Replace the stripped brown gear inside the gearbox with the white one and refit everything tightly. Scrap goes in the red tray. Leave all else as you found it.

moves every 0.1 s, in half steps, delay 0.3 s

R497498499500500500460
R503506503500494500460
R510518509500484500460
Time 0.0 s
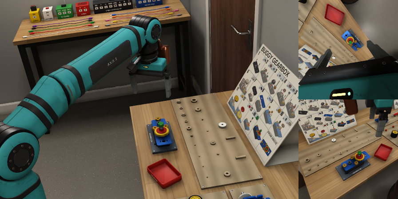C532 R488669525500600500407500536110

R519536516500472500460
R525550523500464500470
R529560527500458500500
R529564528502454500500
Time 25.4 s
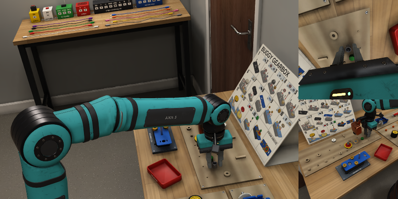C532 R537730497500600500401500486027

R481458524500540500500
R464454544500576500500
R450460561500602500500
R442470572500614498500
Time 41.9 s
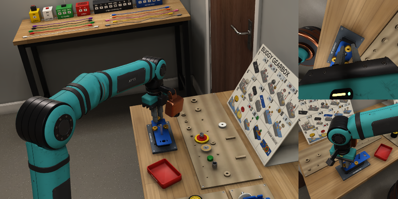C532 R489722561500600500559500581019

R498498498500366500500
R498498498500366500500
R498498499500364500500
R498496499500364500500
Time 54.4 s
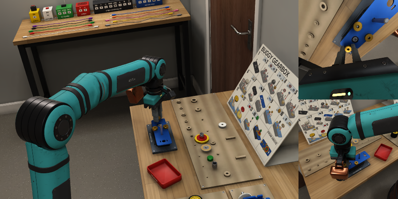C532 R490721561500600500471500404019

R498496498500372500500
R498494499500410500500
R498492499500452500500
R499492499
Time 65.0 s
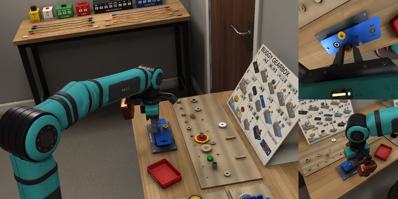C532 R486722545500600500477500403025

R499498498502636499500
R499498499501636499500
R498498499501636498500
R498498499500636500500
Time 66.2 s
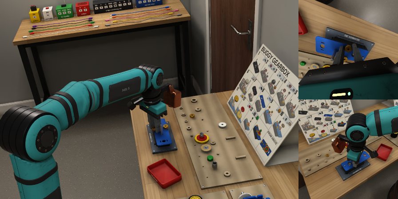C532 R487722545500600500445500583025

R498498498500636500500
R498498498500636500500
R499498498498636501500
R500498500498634501500
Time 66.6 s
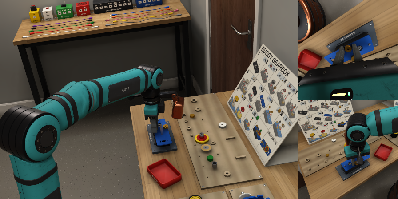C532 R486722545500600501532499595025

R500498500500634500500
R498498499500636500500
R498498499500636500500
R499498498500596500474
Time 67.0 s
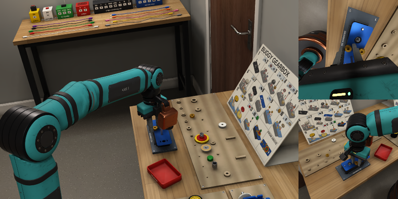C532 R486722545500600500586500551025

R498498498500510500500
R498498498500430500500
R498498498500382500500
R498498498500366500500
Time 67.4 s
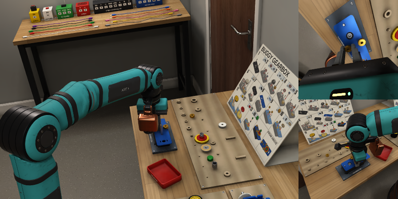C532 R486722545500600500599500485020

R498498498500364500500
R499498497500364500500
R498498499500364500500
R499498499500364500500
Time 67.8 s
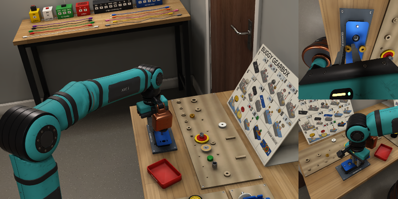C532 R486722545500600500588500548019

R499498498500364500500
R499498498500364500500
R500498498500364500500
R498498498500366500500
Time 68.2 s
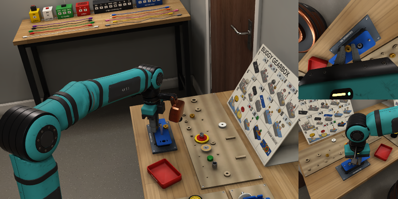C532 R486722545500600500516500599019

R499498498500366500500
R498498499500364500500
R498498499500364500500
R499498498500364500500
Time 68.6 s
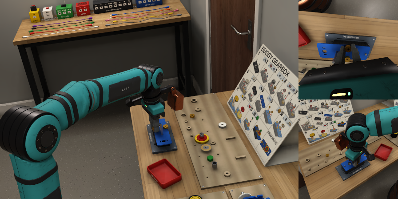C532 R486722545500600500448500585019

R499498498500364500500
R499498498500364500500
R498498498500364500500
R498498498500364500500
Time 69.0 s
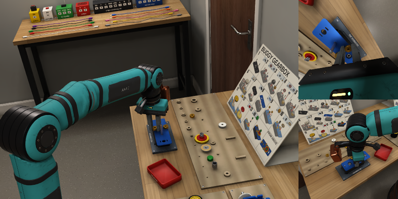C532 R486722545500600500401500511019

R498498499500364500500
R498498499500364500500
R498498499500364500500
R499498498500364500500
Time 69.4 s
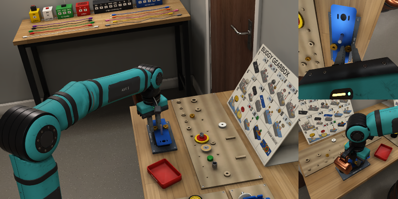C532 R486722545501600500424500435019

R499498498500366500500
R498498499500366500500
R498498498500364500500
R498498498500366500500
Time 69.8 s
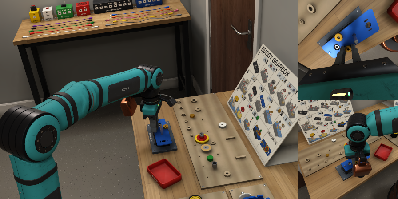C532 R486722545500600500495500400019

R498498499500400500500
hold
R498498499500480500500
hold
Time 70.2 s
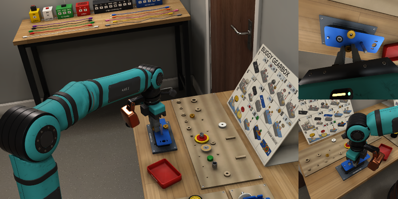C532 R486722545500600501560501420019

hold
hold
R499498499500546500510
R499498499500590500506
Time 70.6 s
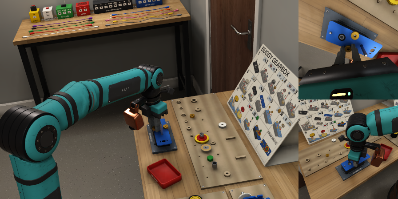C532 R486722545500600501571501430019

R499498499500624500500
R498496499500632500500
R499496497500636500500
R498496498500636500500
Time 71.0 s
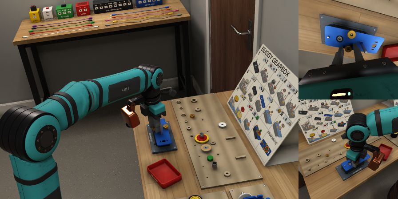C532 R486722545500600500546500411025

R498498498500636500500
R498498498500636500500
R499498498500636500500
R499498498502636499500
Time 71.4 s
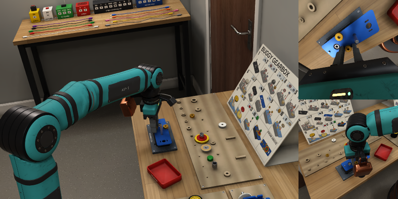C532 R486721545500600500459500409025

R499498499503636500500
R498498499503636499500
R499496497500636500500
R500498498500634500500
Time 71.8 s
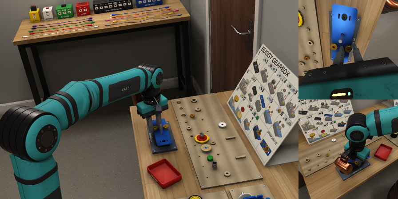C532 R486722545500600500409500458025

R500498498500634500500
R498498499500636500500
R497496499500636500500
R499498498500636500500
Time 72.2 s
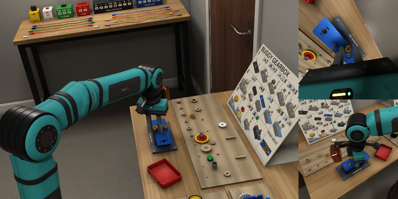C532 R486722545500600500407500537025

R500498500500636500500
R498498499500636500500
R498498499500636500500
R498498498500634500500
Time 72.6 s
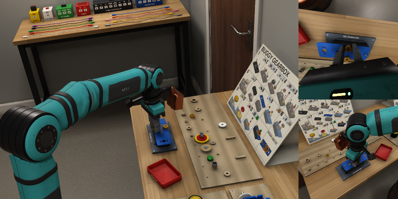C532 R486722545500600500473500596025

R500498498500634500500
R499498498498636501500
R499498498498636501500
R499498499500636500500
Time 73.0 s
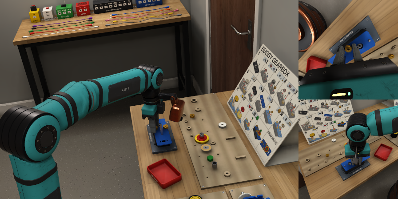C532 R486722545500600501542499591025

R498496499500636500500
R498496499500636500500
R498498500500594500474
R498498500500510500500
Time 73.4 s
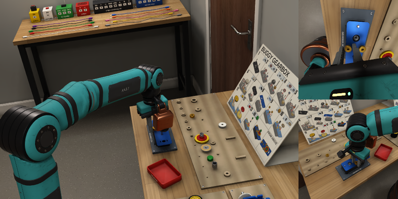C532 R486722545500600501597500523025

R500498498500430500500
R500498498500382500500
R498498498500366500500
R498498498500364500500
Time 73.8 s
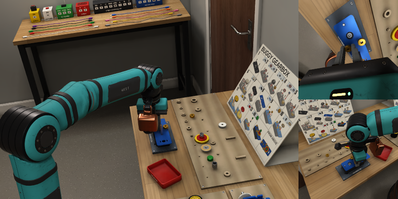C532 R486722545500600500600500492019

R498498499500364500500
R498498499500364500500
R499498499500364500500
R499498498500364500500
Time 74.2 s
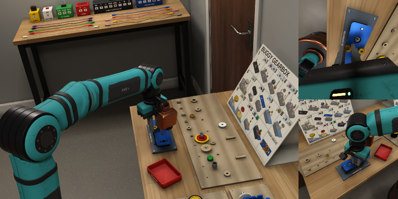C532 R486722545500600500576500565019

R499498498500364500500
R498498498500364498500
R498498498500366498500
R499498498500366500500
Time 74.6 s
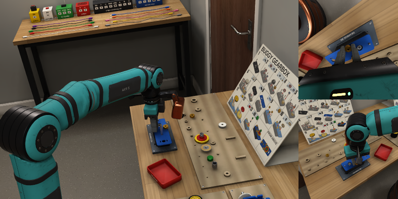C532 R486721545500600500506500600019

R498498499502364501500
R498498499502364501500
R499498498500364500500
R499498498500364500500
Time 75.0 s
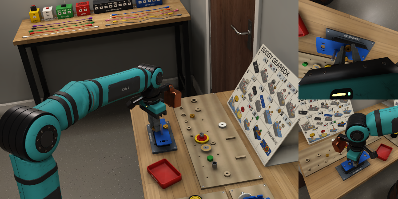C532 R486721545500600500432500573019

R499498498500364500500
R498498498500364500500
R498498498500364500500
R499498497500364500500
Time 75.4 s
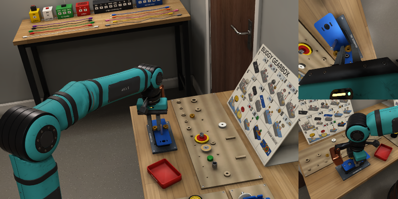C532 R486721545500600500400500490019

R498498499500364500500
R498498499500364500500
R499498498500364500500
R499498498500366500500
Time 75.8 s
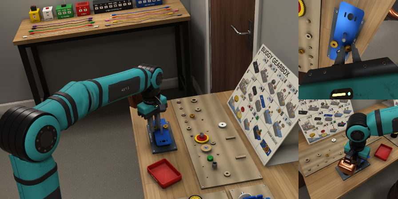C532 R486721545500600500431500428019

R499498498500366500500
R500498498500364500500
R498498498500366500500
R499498497501400498500
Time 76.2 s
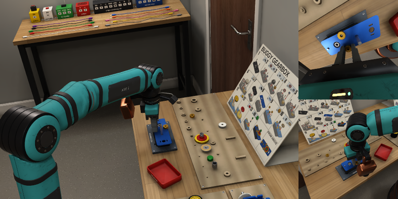C532 R486721545500600500504500400019

hold
R498498499500480500500
hold
hold
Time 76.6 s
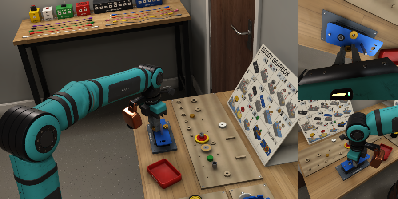C532 R486721545500600501568501427019

hold
R499498499500546500510
R499498499500590500506
R499498499500624500500
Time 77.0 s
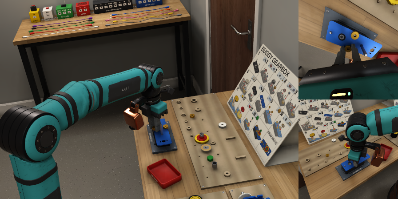C532 R486721545500600500571501430019

R498498499500632500500
R498498499500636500500
R498498498500636500500
R500496498500636500500
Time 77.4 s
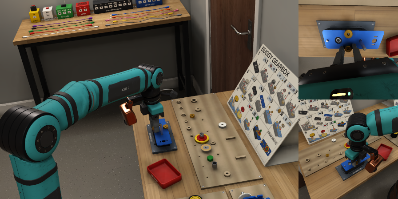C532 R486721545500600500528500404025

R500496498500636500500
R499496498500636500500
R499498498502636499500
R499498499501636499500
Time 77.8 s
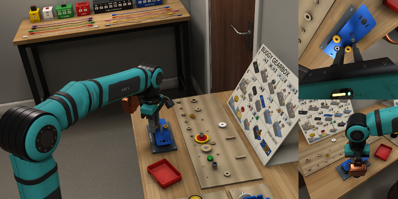C532 R486721545500600500450500414025

R498498499501636498500
R498498499500634500500
R498498500500634500500
R498498498502636500500
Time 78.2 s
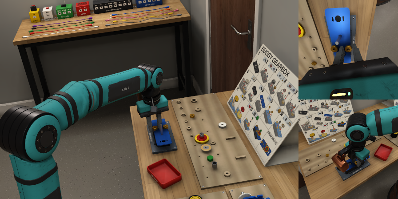C532 R486721545500600500403500477025

R499498498502636499500
R499496498500636500500
R499498498500636500500
R498498499500636500500
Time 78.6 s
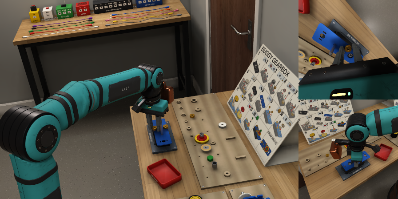C532 R486721545500600500416500555025

R498498499500636500500
R499496498500634500500
R498498498500634500500
R500498498500636500500
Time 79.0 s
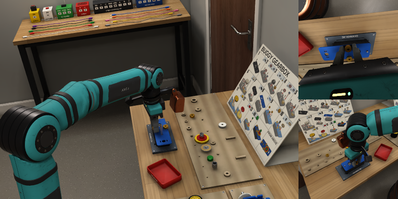C532 R486721545500600501493499600025

R499498498498636501500
R500498500498636501500
R499498499500636500500
R498498499500636500500
